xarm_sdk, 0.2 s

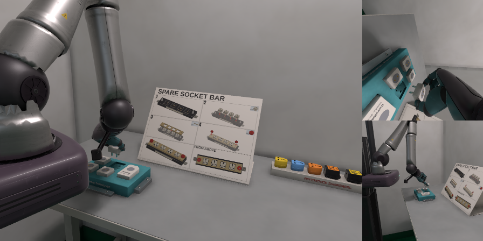R 373 145 103, 67 19 -72, -26 96 0, 21, tips 15 22 124, 14 71 125, 7 45 63, -10 43 56, -22 42 51. Base. Camera -75 -465 412, 76 59 -28, 62 -78 5
arm.set_servo_cartesian([372.7, 144.8, 102.8, 179.7, 44.2, -165.0])
arm.set_gripper_position(183)
arm.move_thumb(15.0, 22.3, 124.0)
arm.move_index(14.3, 71.3, 125.0)
arm.move_middle(6.6, 44.8, 62.9)
arm.move_ring(-9.9, 42.6, 55.6)
arm.move_little(-22.1, 41.8, 51.0)
base.move(0.0, 0.0, 0.0)

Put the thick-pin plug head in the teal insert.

arm.set_servo_cartesian([372.6, 141.0, 93.1, 180.2, 45.2, -162.8])
arm.set_gripper_position(50)
arm.move_thumb(16.3, 44.3, 118.0)
arm.move_index(17.7, 49.7, 119.1)
arm.move_middle(6.6, 44.3, 63.3)
arm.move_ring(-10.0, 42.0, 55.9)
arm.move_little(-21.8, 41.8, 51.1)
base.move(-0.2, -0.2, 0.0)
